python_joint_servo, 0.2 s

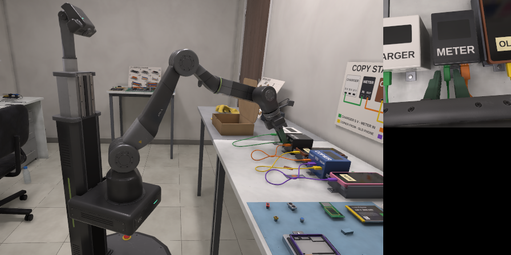R joints -37 40 63 -9 49 18, 662 340 54, 45 19 -87, 39 -92 0, 21. Torso joints 277. Base. Camera 596 -755 382, -31 91 -27, 94 33 4
arm.servo_j([-0.645, 0.694, 1.104, -0.158, 0.850, 0.314])
arm.gripper.move(0.021)
torso.move(0.277)
base.move(0.000, 0.000, 0.000)

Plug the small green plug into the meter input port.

arm.servo_j([-0.646, 0.689, 1.101, -0.157, 0.859, 0.313])
arm.gripper.move(0.026)
